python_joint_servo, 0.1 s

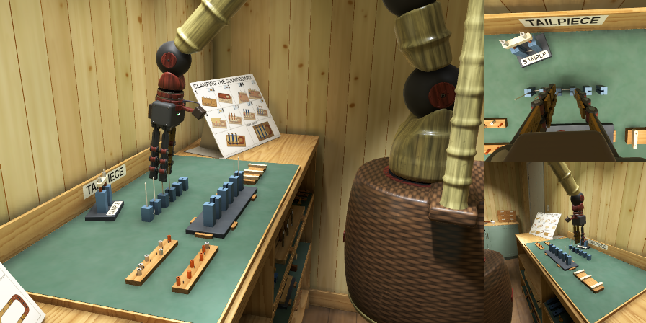R joints -17 19 29 88 -1 36 8, 639 179 108, 15 3 -99, 17 -99 0, 41. Torso joints 267. Camera 16 1031 444, 41 -87 -29, -90 -43 0
arm.servo_j([-0.290, 0.329, 0.501, 1.529, -0.022, 0.624, 0.135])
arm.gripper.move(0.041)
torso.move(0.267)

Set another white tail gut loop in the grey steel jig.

arm.servo_j([-0.290, 0.326, 0.497, 1.529, -0.023, 0.632, 0.135])
arm.gripper.move(0.034)
